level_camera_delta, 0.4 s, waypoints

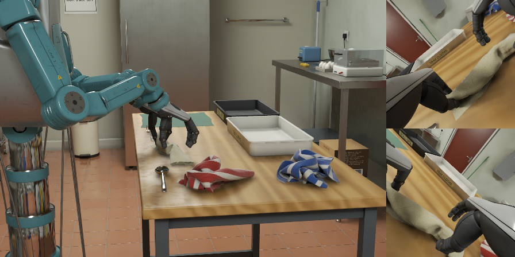R -52 388 1604, -3 100 9, 95 0 32, 60, tips 15 9 124, 21 84 126, 4 84 125. L -109 419 1762, 1 100 -7, -97 0 -23, 0, tips 14 -36 125, 17 -50 125, 4 -48 126. Base. Camera 437, 0 21 98, 100 1 0

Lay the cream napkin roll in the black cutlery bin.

R518495442495493499499t500501500i500500500m500500500 L500502500500500500500t503478492i502514494m500508495 B500500500
